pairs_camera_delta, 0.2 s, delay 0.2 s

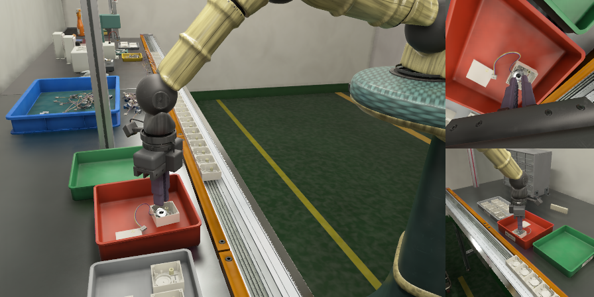R -130 103 767, -3 91 42, 41 -37 83, 8. Camera 476, 2 -91 -42

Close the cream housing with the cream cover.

position x=-28 y=+12 z=-39 rotation rx=+0.5 ry=-16.3 rz=-5.8 grip=+51
